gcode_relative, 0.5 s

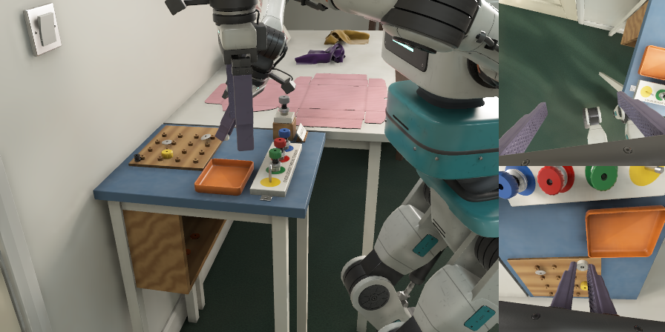R 490 -213 91, 40 -26 -88, 55 84 0, 20. L 481 166 258, 0 0 -100, 0 -100 0, 128. Base. Camera 544 917 561, -9 -89 -45, -99 12 -4

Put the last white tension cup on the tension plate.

T1 G91 G1 X-63.5 Y97.1 Z5.6 A-0.3 B-0.2 C1.9 S14.2
